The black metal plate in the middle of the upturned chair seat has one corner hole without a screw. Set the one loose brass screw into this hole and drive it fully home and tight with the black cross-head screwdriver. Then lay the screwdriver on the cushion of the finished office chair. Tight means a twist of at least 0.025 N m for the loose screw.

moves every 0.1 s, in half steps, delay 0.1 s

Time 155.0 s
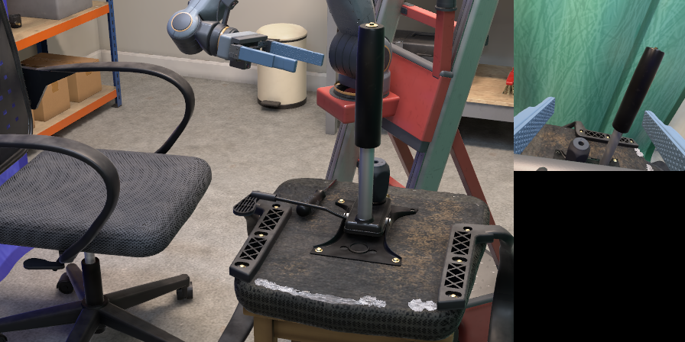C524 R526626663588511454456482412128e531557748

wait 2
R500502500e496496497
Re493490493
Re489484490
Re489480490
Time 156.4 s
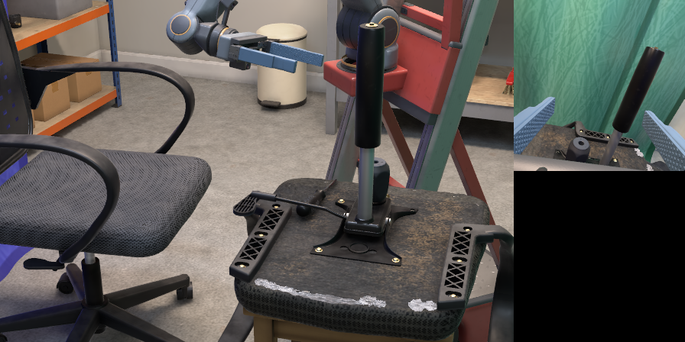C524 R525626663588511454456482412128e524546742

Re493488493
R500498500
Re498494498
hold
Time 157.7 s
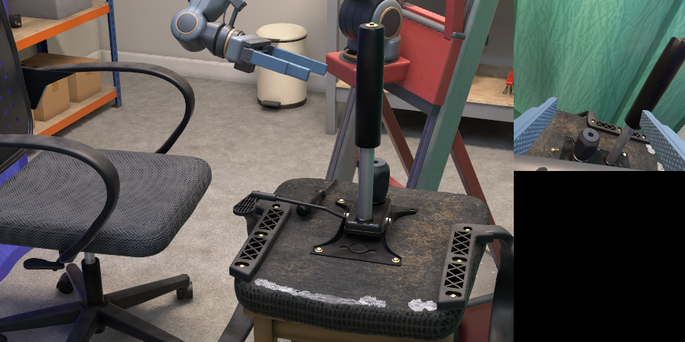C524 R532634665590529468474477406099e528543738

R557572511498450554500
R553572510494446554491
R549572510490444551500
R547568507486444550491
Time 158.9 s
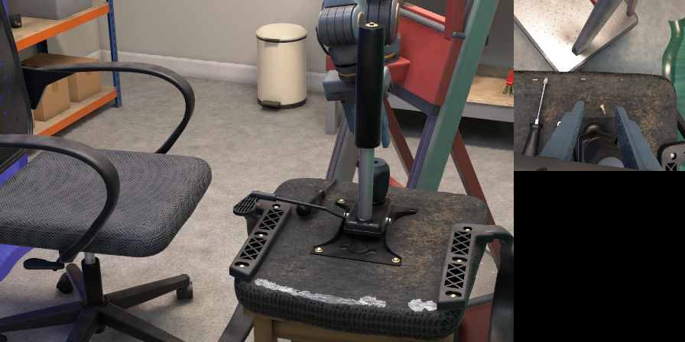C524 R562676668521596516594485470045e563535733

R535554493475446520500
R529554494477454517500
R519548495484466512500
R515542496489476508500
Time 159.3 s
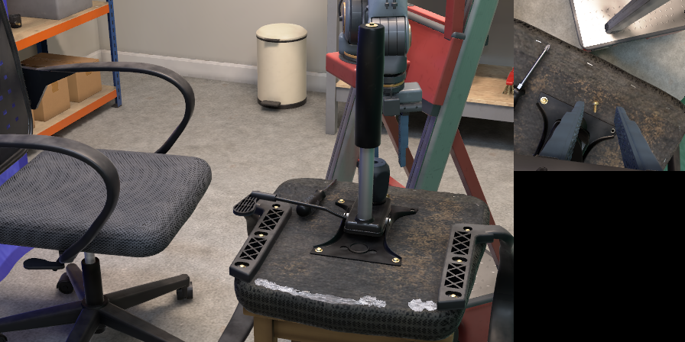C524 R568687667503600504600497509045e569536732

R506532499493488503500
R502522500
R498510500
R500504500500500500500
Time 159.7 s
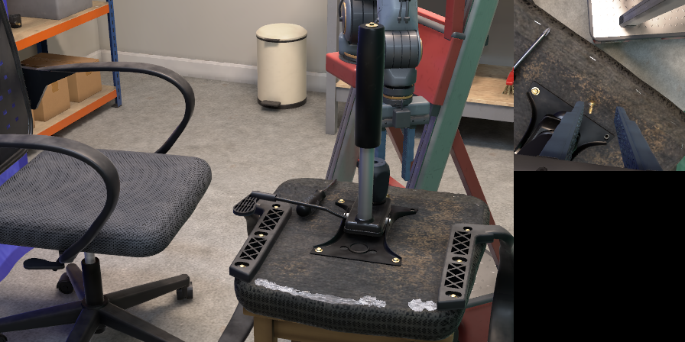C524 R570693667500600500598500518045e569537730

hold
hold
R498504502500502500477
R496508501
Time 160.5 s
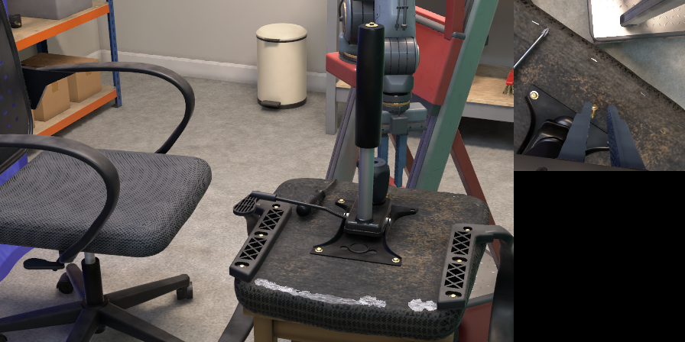C524 R568697667500600500599500516022e569538727

R492526501
R496524499
R500518500
R500512500
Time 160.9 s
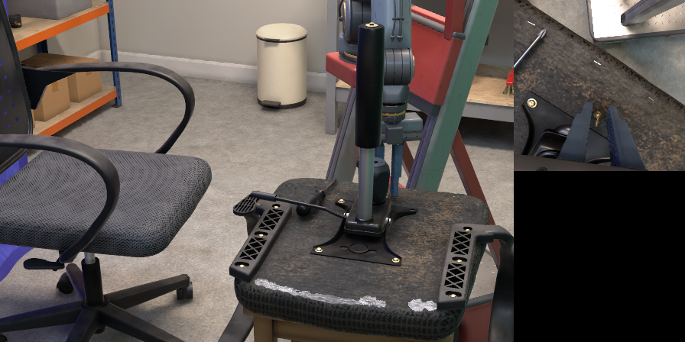C524 R567703667500600500599500514022e568541722

hold
R500502500
hold
hold
R500500500500500500497
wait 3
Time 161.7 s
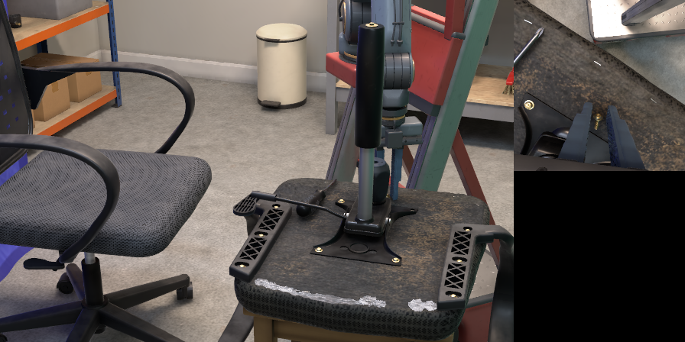C524 R567703667500600500599500514022e568542721

R500500500500500500497
hold
R500500500500500500497
hold
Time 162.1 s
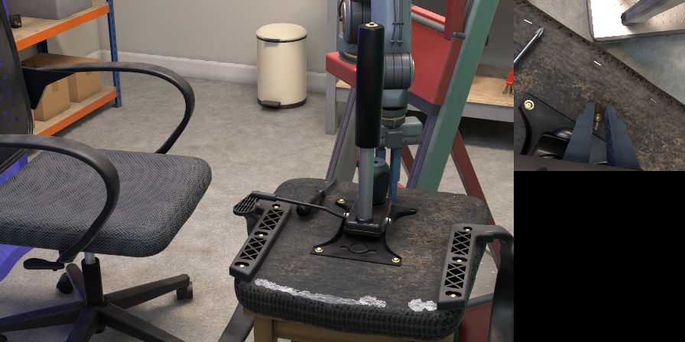C524 R567703667500600500599500514013e568542721

R500500500500500500497
hold
hold
R500500500500500500496
R500500500500500500508
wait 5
R500494502
R501488504500502500500
R504482511505508497500
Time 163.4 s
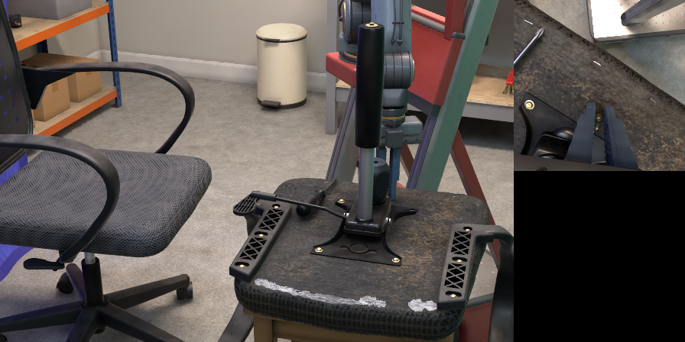C524 R567702668500600500599500514013e568541722

R511480522511516492500
R518482539521528485500
R526488555525538480500
R535494564533548473500
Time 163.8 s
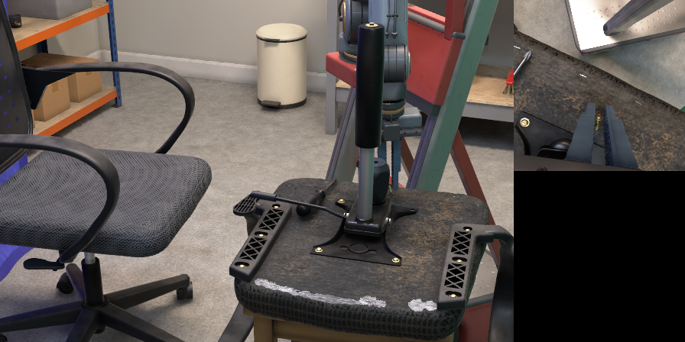C524 R570699675511599511599490494013e566540724

R544498570537554467500
R549498564540560464500
R552492555538562463500
R551488538536562461500
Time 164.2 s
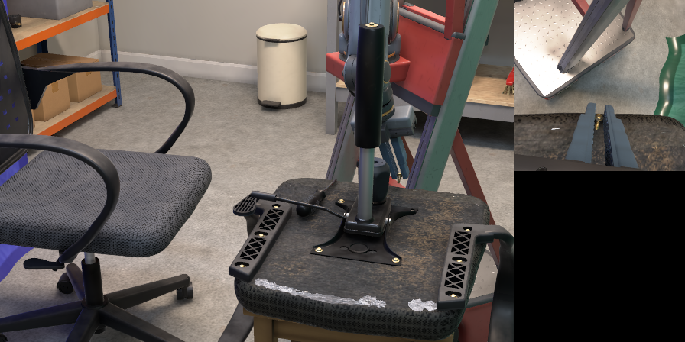C524 R579698687537589525586477455013e562542721

R549484526532562461500
R543482509530564460500
R537478494527566460500
R530478476525566459500
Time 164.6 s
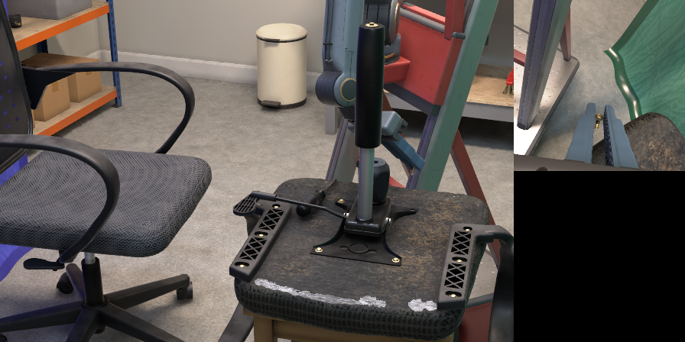C524 R590694690574566516543473414013e549548715

R522476465521568459500
R510478449516568460500
R500478437514570464500
R487480427511572465500
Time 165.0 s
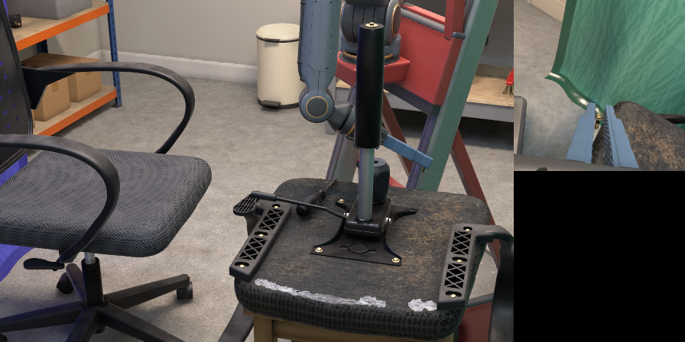C524 R593689680589542482489481402013e538555710

R474480421509574467500
R463486415505574470500
R456492416504572474500
R457506424501562480500
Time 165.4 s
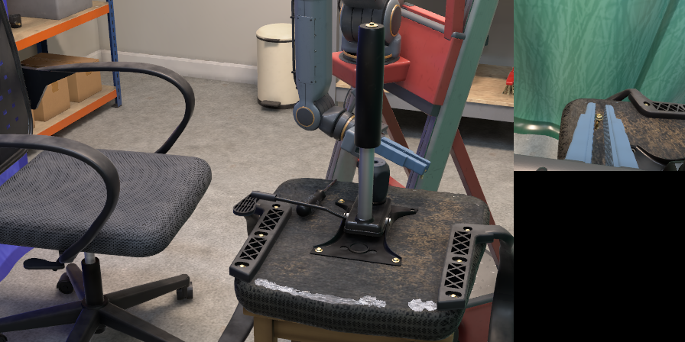C524 R587686665578528444444493418013e533560708

R463516438500552486500
R477526456499536492500
R488528472501522496500
R499526484500510498500
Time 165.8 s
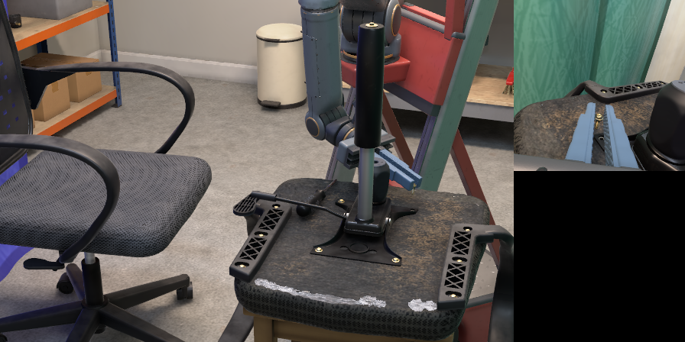C524 R580690653557522421419500441013e534571698

R504520490
R503512496
hold
hold
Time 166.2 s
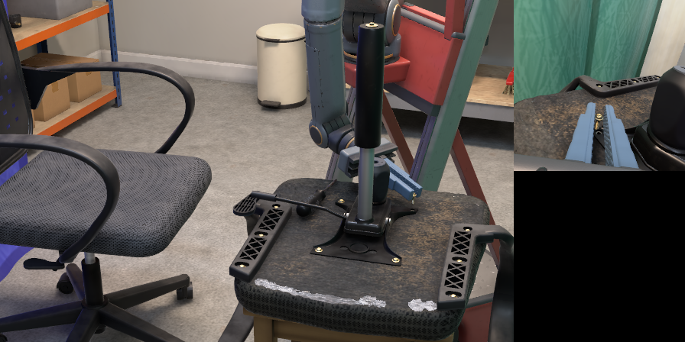C524 R580693651556522420418500442013e534574695

R500500498
R499502496
R499506494
R497506493
R499506496
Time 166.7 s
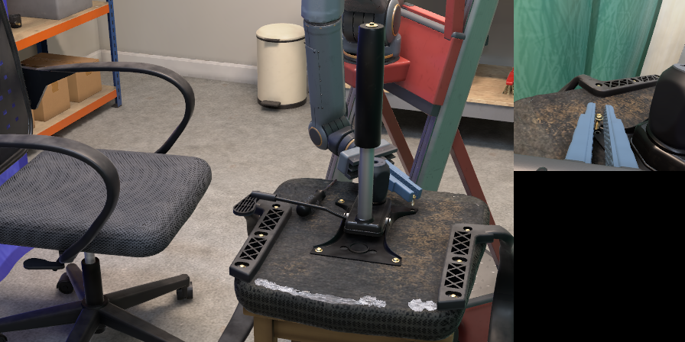C524 R580694650556522420418500442013e534574695

R500504498
R500504500
hold
hold
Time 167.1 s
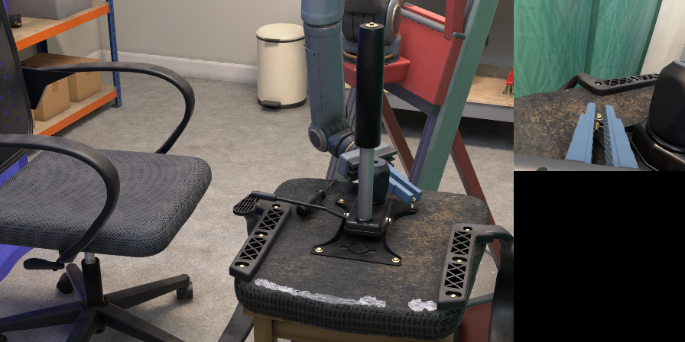C524 R579695650556522420418500442013e534575694

hold
R500500500
R500504500
R500508500
R500510500
R500508500
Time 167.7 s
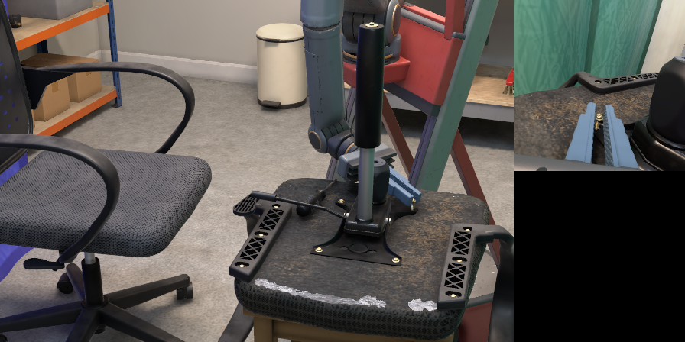C524 R579696650556521420418500442013e534577693

R500506500
hold
hold
hold
R500502500500500500517
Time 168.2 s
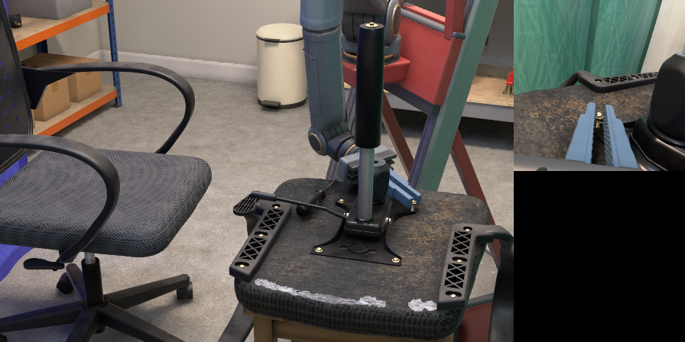C524 R579697650556521420418500442013e533578693

hold
hold
hold
hold
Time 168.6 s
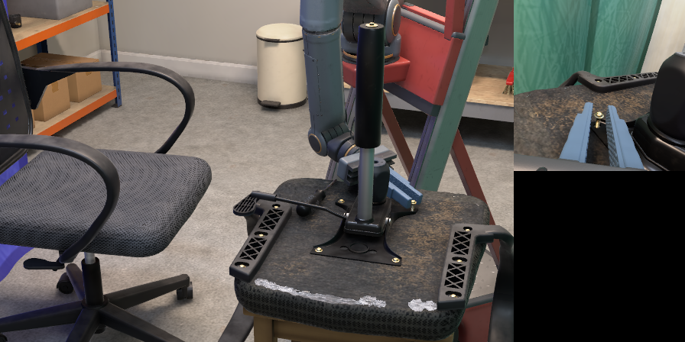C524 R579697650556521420418500442030e533578693

hold
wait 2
R499494504
R497484508500498500500
R496474514500494502500
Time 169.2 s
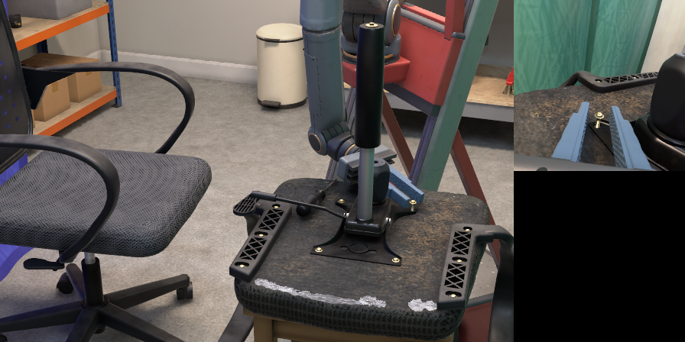C524 R579696651557521420419500442030e533576694

R497466520499486504506
R500460526499474506500
R501458535496460510500
R501464543496446516500
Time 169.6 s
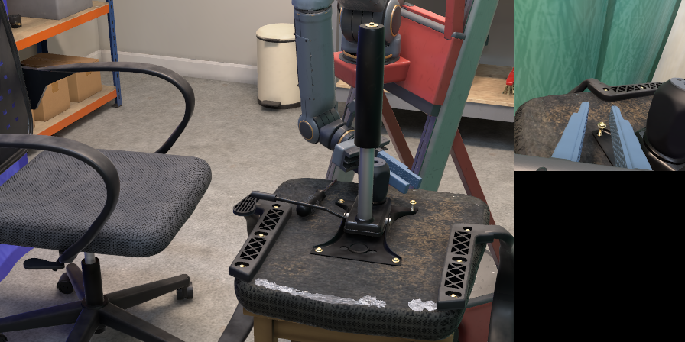C524 R579689655566522428427497432030e531569700

R499470546497438522500
R492480549496432528500
R482488548493430533500
R469498544492432537500
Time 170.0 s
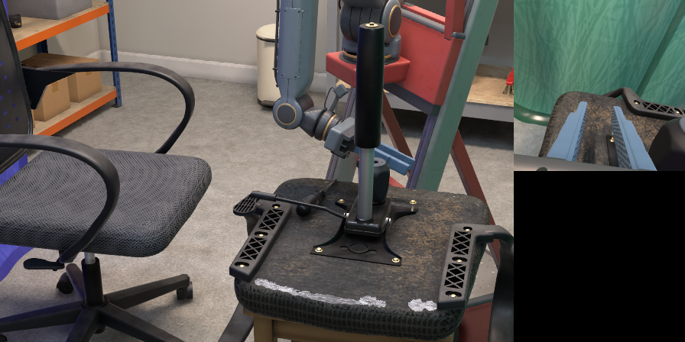C524 R578683666587536467471483406036e530556713

R460502536491436543505
R447506526491440547500
R437508516488442549500
R424510504484444552500
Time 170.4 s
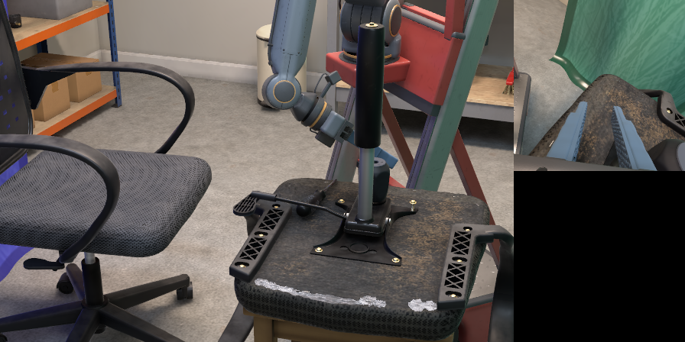C524 R567684672579562501521475406039e537549718

R418510493481446554500
R410508480479448555500
R406506469479452557500
R403502459477454557500
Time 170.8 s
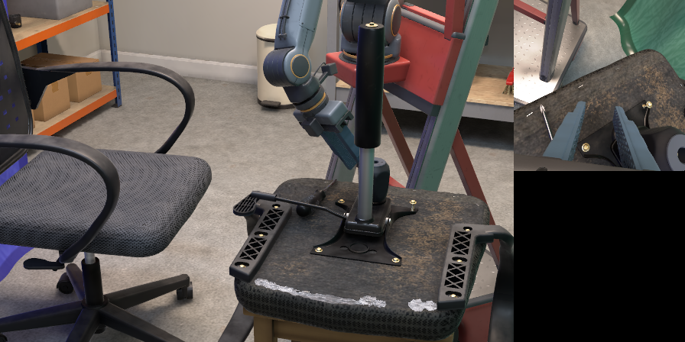C524 R551686670551585513558477422041e543546721

R404500451475456557500
R415504450476462549500
R428508454477470541500
R449518464483478530500
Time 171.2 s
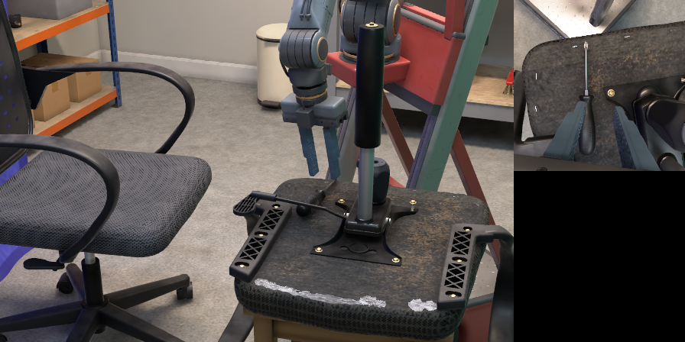C524 R530687660510599505585494448041e550542725

R468520475489484521500
R482522487494490513500
R492518497
R500512500
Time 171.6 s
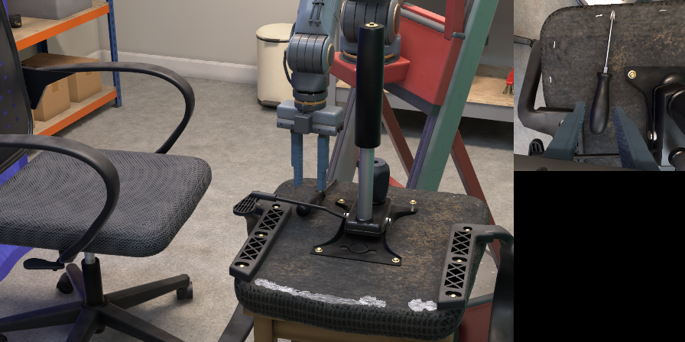C524 R525692656500600500589500455041e550543723

hold
hold
hold
R504512501
R508524499500498500500
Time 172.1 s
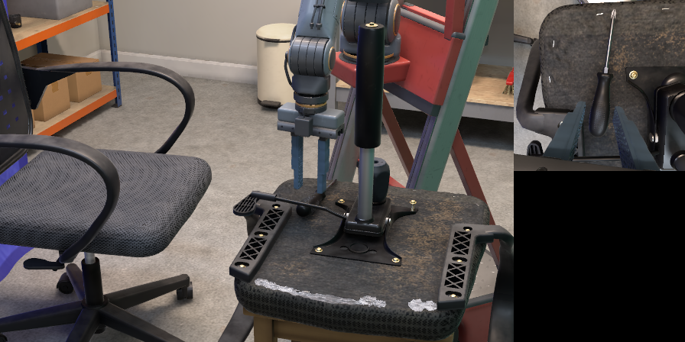C524 R526693656500600500589500455041e550543722

R508536499
R506540501500498500500
R502534500
R502524500
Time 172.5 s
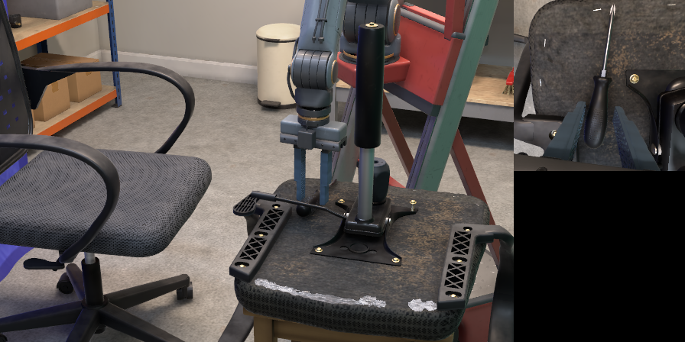C524 R527700656500600500590500456041e549546717

R505516497
R509512495
R507508493
R503504492
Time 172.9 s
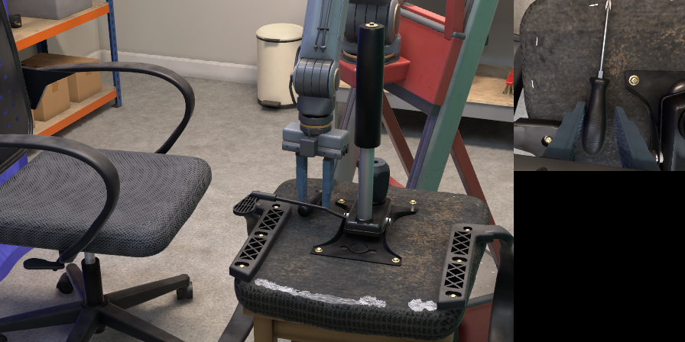C524 R528703655500600500590500456041e549548715

R496502485
R489500478
R486500472
R486498472
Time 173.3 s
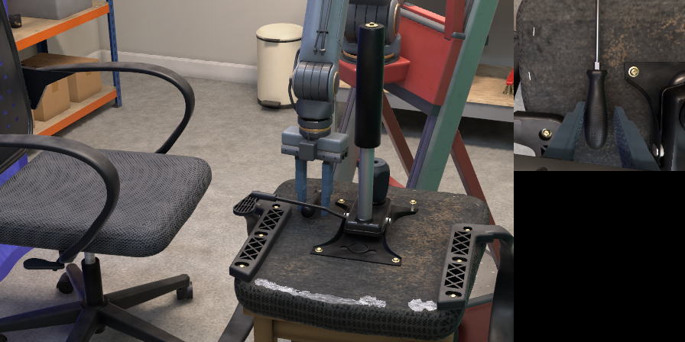C524 R526703651500600500590500456041e548550713

R491500482
hold
hold
R500500500500500500496
hold
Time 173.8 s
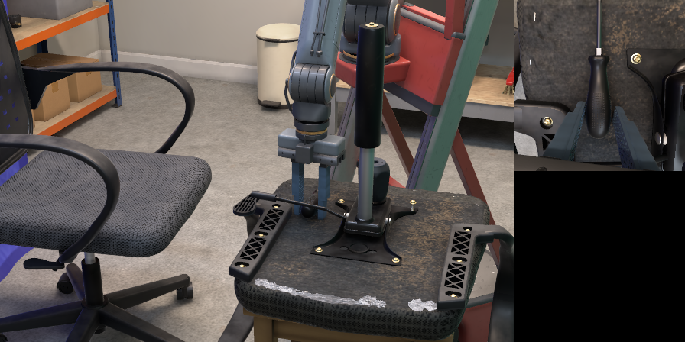C524 R525703649500600500590500456041e547551712

R500500500500500500496
hold
R500500500500500500496
hold
hold
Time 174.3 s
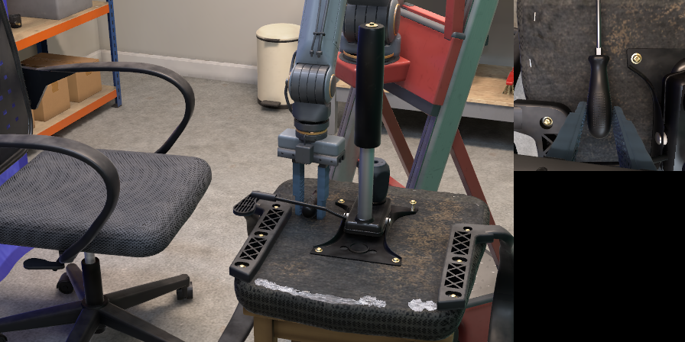C524 R525703649500600500590500456037e547551712

hold
R500498500500500500496
hold
R500498500500500500496
R500500500500500500505
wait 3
R500490500
R500478500500498500500
